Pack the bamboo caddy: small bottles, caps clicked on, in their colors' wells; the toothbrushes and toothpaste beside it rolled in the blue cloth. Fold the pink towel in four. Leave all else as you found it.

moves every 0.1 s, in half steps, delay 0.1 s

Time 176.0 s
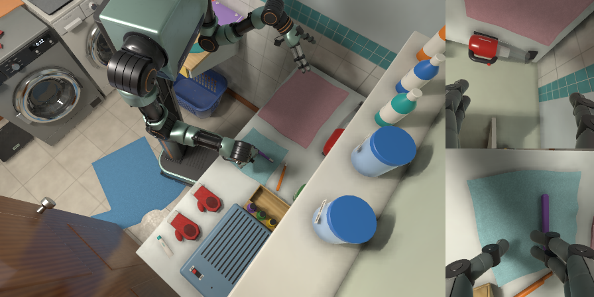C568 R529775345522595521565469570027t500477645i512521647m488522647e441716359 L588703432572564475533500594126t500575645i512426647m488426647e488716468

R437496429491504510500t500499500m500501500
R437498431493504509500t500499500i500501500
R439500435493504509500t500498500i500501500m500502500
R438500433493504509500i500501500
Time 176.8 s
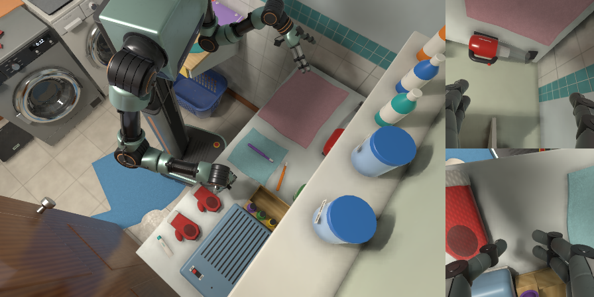C568 R502774314510599509572487568033t500474646i512524647m488524647e419708330 L588703431572564475533500594126t500575645i512426647m488426647e488716468

R436498434493504509500t500499500m500501500
R436498434494506508500i500501500
R436498434494506508500
R434500434494504506500
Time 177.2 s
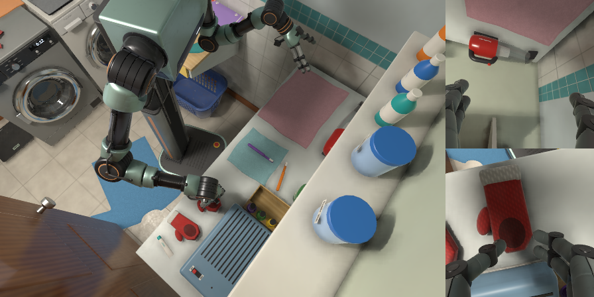C568 R488774300504600504575495566035t500473646i512526647m488525647e411697315 L588703431572564475533500594126t500575645i512426647m488426647e488716468

R432500435494504506500
R434500439494504506500
R434500439496504506500
R434502441496504506500
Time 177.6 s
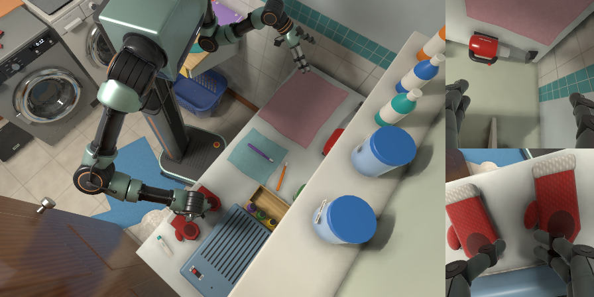C568 R474774285499600499577501564035t500473646i512526647m488526647e404682303 L588703431572564475533500594126t500575645i512426647m488426647e488716468

R432504439494506506500
R428504441494506506500
R429504443496504506500
R430508446497504503500
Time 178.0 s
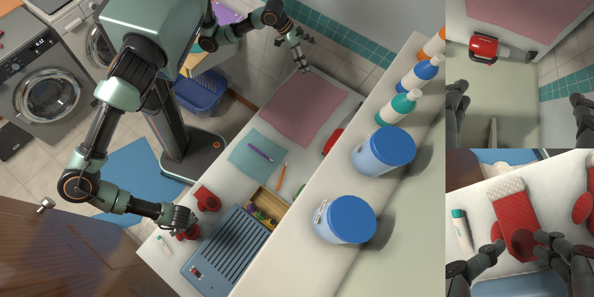C568 R459775271494600496579507560035t500473646i512526647m488526647e403668294 L588703431572564475533500594126t500575645i512426647m488426647e488716468

R431510448498504501500
R434514458500504500500
R441518466501504497500
R453516474
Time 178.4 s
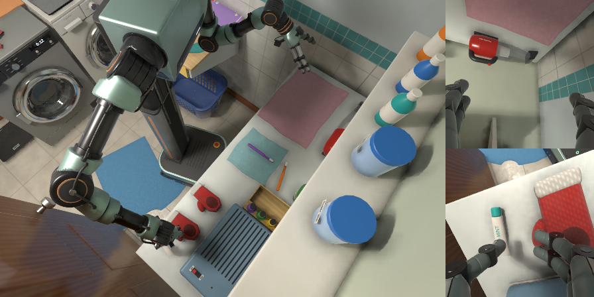C568 R445778260493600495581509558035t500473646i512526647m488526647e403661291 L588703431572564475533500594126t500575645i512426647m488426647e488716468

R467510484
R481506494500500500500
hold
hold
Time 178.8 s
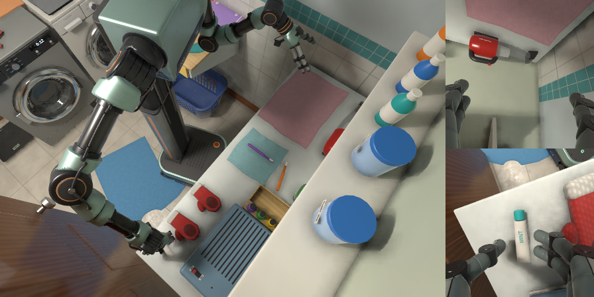C568 R437781256494600496582507557035t500473646i512526647m488526647e402663292 L588703431572564475533500594126t500575645i512426647m488426647e488716468

hold
hold
hold
R499496504
hold
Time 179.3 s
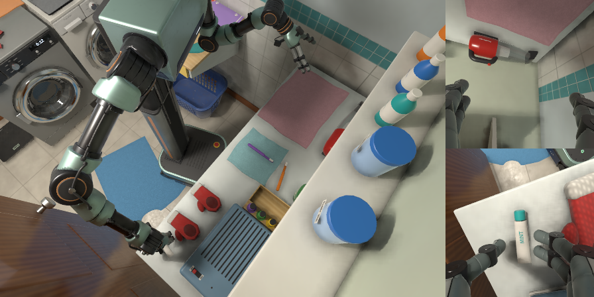C568 R437782256494600496582507557035t500473646i512526647m488526647e402663293 L588703431572564475533500594126t500575645i512426647m488426647e488716468

hold
hold
R499502503499500498500i500499500
R499510503499498498500t500501500m500498500
R499516503501496497500i500498500m500499500
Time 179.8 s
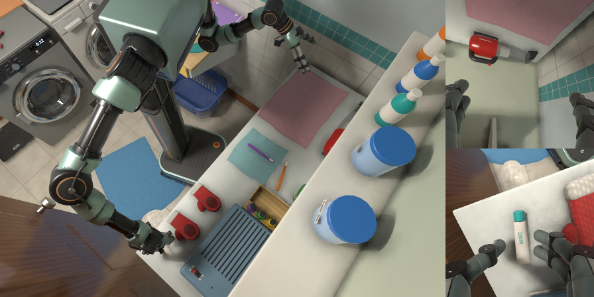C568 R437782256495600496582507557035t500473646i512526647m488526647e401663293 L588703431572564475533500594126t500575645i512426647m488426647e488716468

R499518503501496497500i500499500
R497516503501496497500t500501500i500499500
R499510504
R499504504
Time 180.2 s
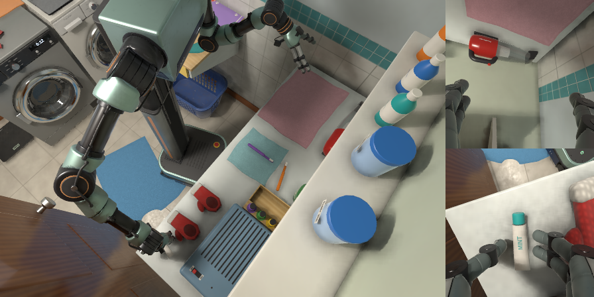C568 R437786256496600497580505560033t500474646i512525647m488525647e401669296 L588703431572564475533500594126t500575645i512426647m488426647e488716468

hold
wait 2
R499498503
R498502501
R498506501498498501500
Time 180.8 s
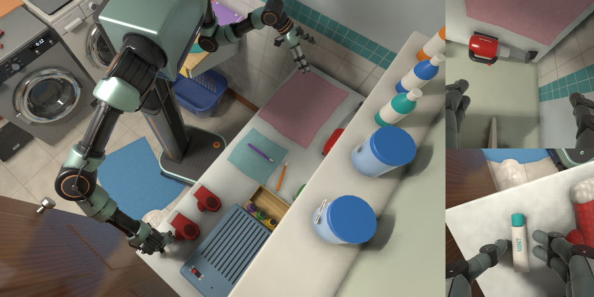C568 R437787256496600497580505560033t500475646i512524647m488525647e401670297 L588703431572564475533500594126t500575645i512426647m488426647e488716468

R497508503
hold
R499500503
hold
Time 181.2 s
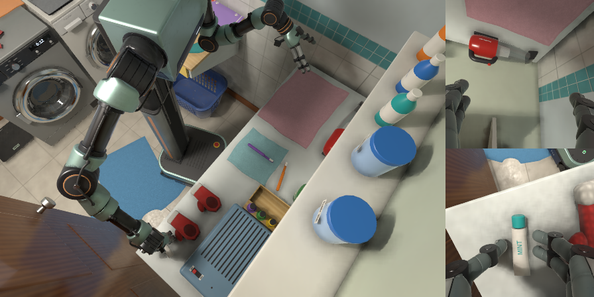C568 R437788256496600496579505561033t500475646i512524647m488525647e401673298 L588703431572564475533500594126t500575645i512426647m488426647e488716468

hold
hold
Rt500505500i500495500m500494500
hold
Rt500505500i500495500m500494500
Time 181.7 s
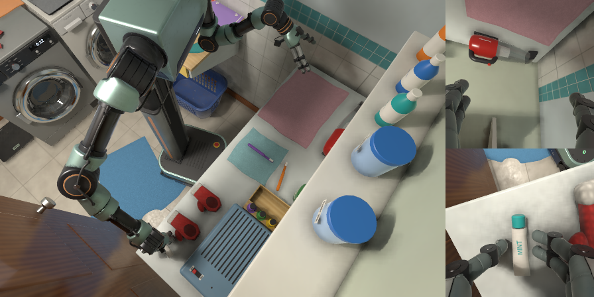C568 R437788256496600496579505561029t500477646i512523647m488522647e401673298 L588703431572564475533500594126t500575645i512426647m488426647e488716468

Rt500505500i500495500m500494500
Rt500505500i500495500m500494500
Rt500505500i500495500m500494500
Rt500500499i500495500m500499499
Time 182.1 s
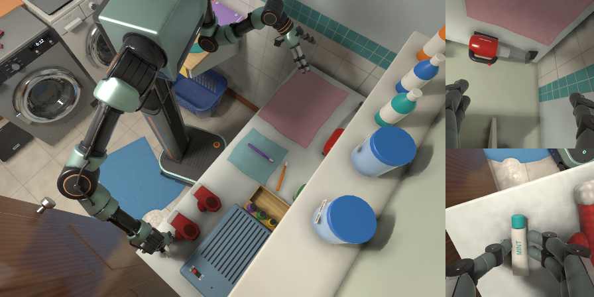C568 R437788256496600496579505561018t500482646i512517647m488517648e401673298 L588703431572564475533500594126t500575645i512426647m488426647e488716468

Rt500502499i500499499m500497498
Rt500506498i500497499m500494498
Rt500510497i500496498m500492498
Rt500511497i500494498m500492498
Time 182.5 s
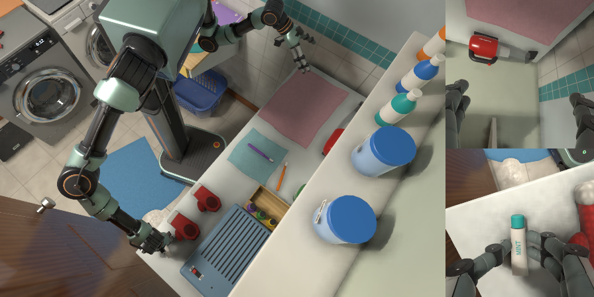C568 R437788256496600496579505561017t500482646i512516647m488516647e401673298 L588703431572564475533500594126t500575645i512426647m488426647e488716468

hold
Rt500509497i500493498
Rm500491497
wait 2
R504474501499500503500
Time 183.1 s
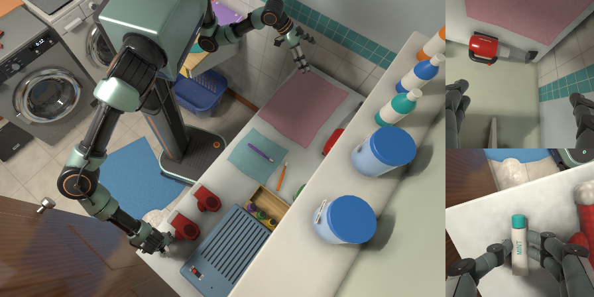C568 R437788256496600496579505561015t500483646i512516647m488516647e401673298 L588703431572564475533500594126t500575645i512426647m488426647e488716468

R513452500498500505500
R525446504496500506500
R536454513498498505500
R552464526
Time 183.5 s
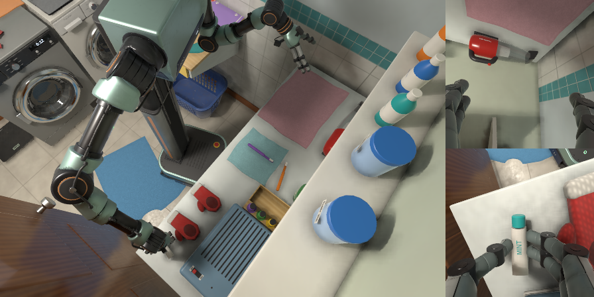C568 R440781256493600495579509560015t500483646i512516647m488516647e402664293 L588703431572564475533500594126t500575645i512426647m488426647e488716468

R567474540500498500500
R576484552501496497500
R576488558
R573492561503496497500
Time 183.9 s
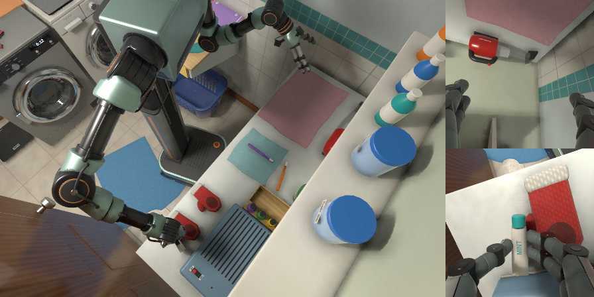C568 R453776263493600494578509562015t500483646i512516647m488516647e404664292 L588703431572564475533500594126t500575645i512426647m488426647e488716468

R568494561505494496500
R564496560504494494500
R564496562504496494500
R561496563504496494500
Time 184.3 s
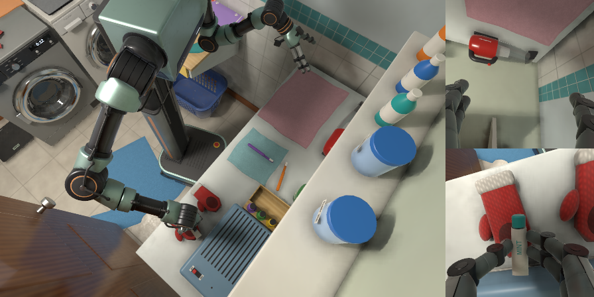C568 R469775276495600497576505565015t500483646i512516647m488516647e405678299 L588703431572564475533500594126t500575645i512426647m488426647e488716468

R561496565506494494500
R559498564506494494500
R561498565506494494500
R559498564504496494500
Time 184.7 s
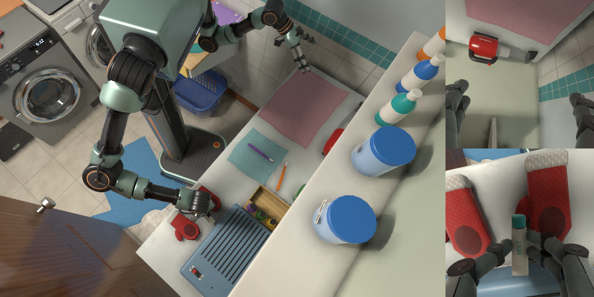C568 R482774289500600501573499568015t500483646i512516647m488516647e409692309 L588703431572564475533500594126t500575645i512426647m488426647e488716468

R557498565504496494500
R558498567506494494500
R558498567506494494500
R555498565506496494500
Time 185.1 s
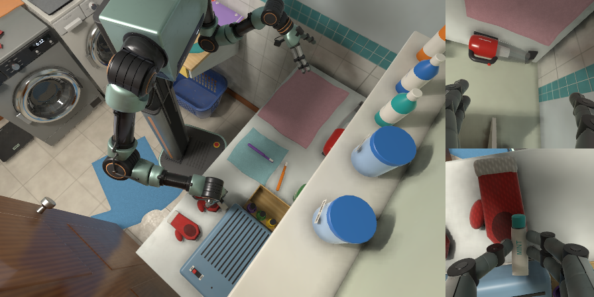C568 R496774303504600505570493571015t500483646i512516647m488516647e417704321 L588703431572564475533500594126t500575645i512426647m488426647e488716468

R556498567507496491500
R555500565507496491500
R555502565508496493500
R556502567510494492500
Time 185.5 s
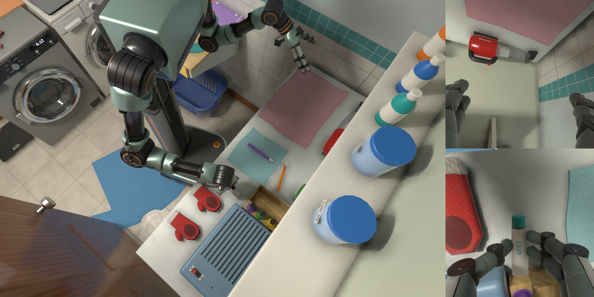C568 R508775317509599511567486572015t500483646i512516647m488516647e426712334 L588703431572564475533500594126t500575645i512426647m488426647e488716468

R556500567510494492500
R554502568508496493500
R556502567507496491500
R553504566507496491500
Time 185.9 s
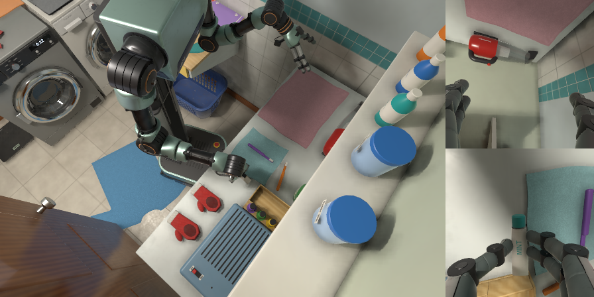C568 R521775332514597518564477574015t500483646i512516647m488516647e437716347 L588703431572564475533500594126t500575645i512426647m488426647e488716468

R554506568508496493500
R555514572508498493500
R556518569508500493500
R545522556508500493500
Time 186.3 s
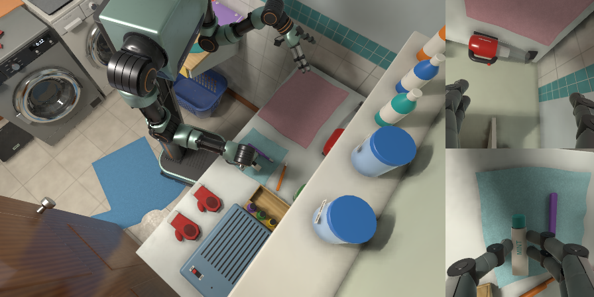C568 R533777346519595524560470574015t500483646i512516647m488516647e447716359 L588703432572564475533500594126t500575645i512426647m488426647e488716468

R529526539506500494500
R517530524
R507530513
R501520504
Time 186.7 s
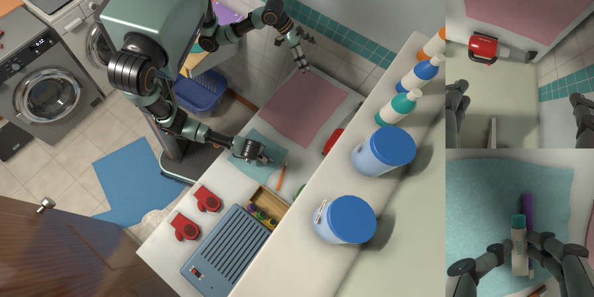C568 R541783356522593528559464572015t500483646i512516647m488516647e453715364 L588703432572564475533500594126t500575645i512426647m488426647e488716468

R498506501
hold
hold
hold
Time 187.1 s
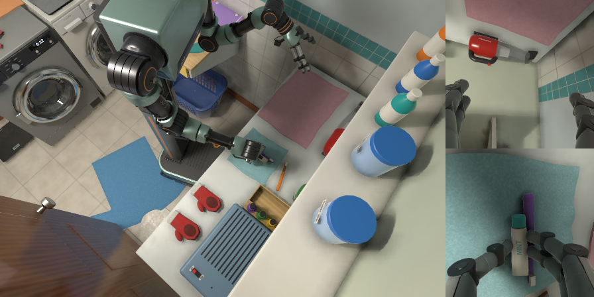C568 R541786356523593528559464572015t500483646i512516647m488516647e454715364 L588703432572564475533500594126t500575645i512426647m488426647e488716468

hold
R497500499
hold
R497500499
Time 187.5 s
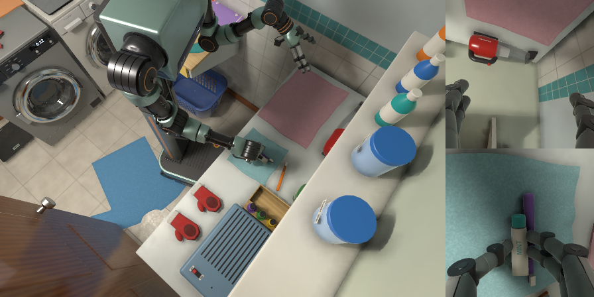C568 R541786356523593528559464572015t500483646i512516647m488516647e454715364 L588703432572564475533500594126t500575645i512426647m488426647e488716468

hold
hold
R498498501
Rt500506497i500496498m500494497
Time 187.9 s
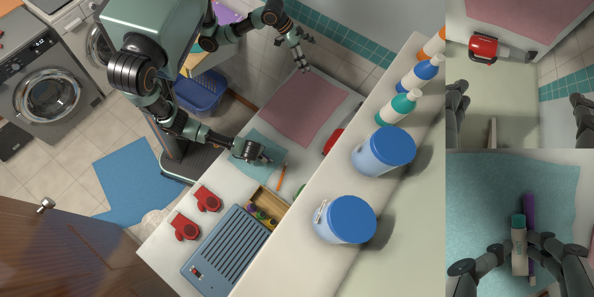C568 R541786356523593528559464572015t500483646i512516647m488516647e454715364 L588703432572564475533500594126t500575645i512426647m488426647e488716468

R498496501t500500499i500501499m500500499
Rt500496500i500504500m500504500
Rt500496500i500504500m500504500
Ri500504500m500504500
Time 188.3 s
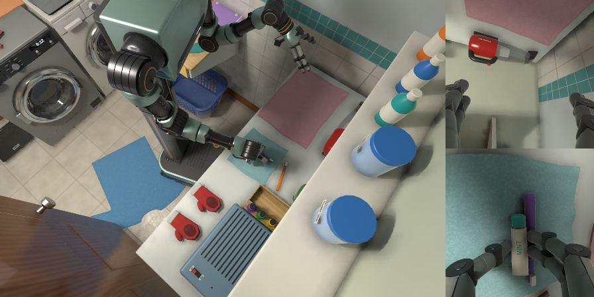C568 R541786356522593528559464572020t500481645i512518646m488518647e453715364 L588703432572564475533500594126t500575645i512426647m488426647e488716468

Ri500502500m500502500
hold
R497494499
R493474492498504501500
